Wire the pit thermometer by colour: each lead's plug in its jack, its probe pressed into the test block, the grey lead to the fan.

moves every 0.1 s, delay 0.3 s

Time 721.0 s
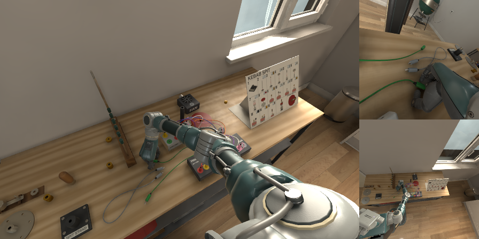C550 R465686341507600498468500405017t517524606i517568607m506544566r490542559l478540553e521611314

Rt500504499i500497499l501499502
Rt500510497i501492497m500500497r500500499l501500499
R501497498500502499500t501513496i502488495r500500497
R502495498500504499500t500498501i500502501m500500501r500499501l500500501
R503493497500508498500i499506503m500500502r500500502l500500502
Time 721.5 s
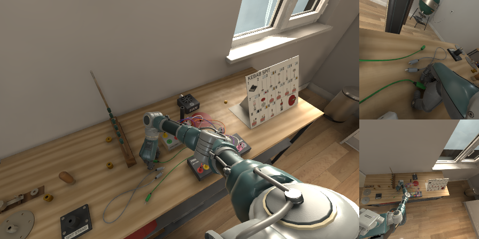C550 R465686341507600497468500405016t517525606i517569607m506544574r490541565l478539559e521611314

R502490496500511497500t499491503r500500502
R502487494499515496500m500500501r500500501l500500501
R501484492498518496500t500499500
R501481489497523495500
R500479487496526495500
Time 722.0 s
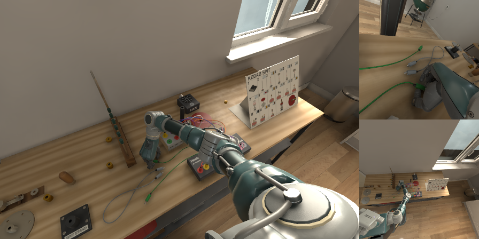C550 R466683340509600496459501409014t517527606i517567608m506544573r490541565l479539559e525612313

R500480484495529494500
R500482481494531495500
R500485478493532495500
R500488476492532496500
R501493474492532497500
